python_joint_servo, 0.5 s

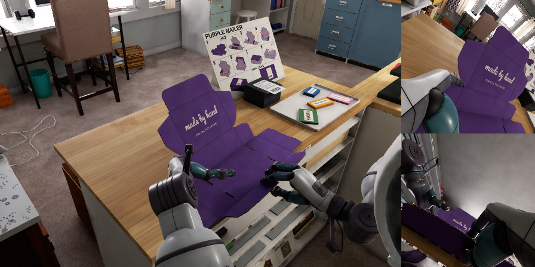R joints 40 52 -95 128 -78 -83 105, 447 -92 30, 87 11 -48, 47 6 88, 3, tips 22 45 154, 29 69 155, 6 69 154. L joints 18 20 -13 119 51 -61 61, 586 18 69, -4 -92 -39, -95 -9 31, 119, tips 21 31 142, 30 -147 142, 6 -148 143. Torso joints 532. Base. Camera 99 492 652, 61 -56 -57, -68 -74 0
right.servo_j([0.702, 0.900, -1.649, 2.240, -1.366, -1.449, 1.827])
right.gripper.move(0.003)
right.move_thumb(0.022, 0.045, 0.154)
right.move_index(0.029, 0.069, 0.155)
right.move_middle(0.006, 0.069, 0.154)
left.servo_j([0.316, 0.356, -0.233, 2.072, 0.889, -1.072, 1.068])
left.gripper.move(0.119)
left.move_thumb(0.021, 0.031, 0.142)
left.move_index(0.030, -0.147, 0.142)
left.move_middle(0.006, -0.148, 0.143)
torso.move(0.532)
base.move(0.000, 0.000, 0.000)

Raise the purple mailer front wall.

right.servo_j([0.686, 0.907, -1.643, 2.266, -1.335, -1.468, 1.800])
right.gripper.move(0.013)
right.move_thumb(0.022, 0.040, 0.154)
right.move_index(0.029, 0.077, 0.156)
right.move_middle(0.006, 0.075, 0.154)
left.move_index(0.031, -0.146, 0.143)
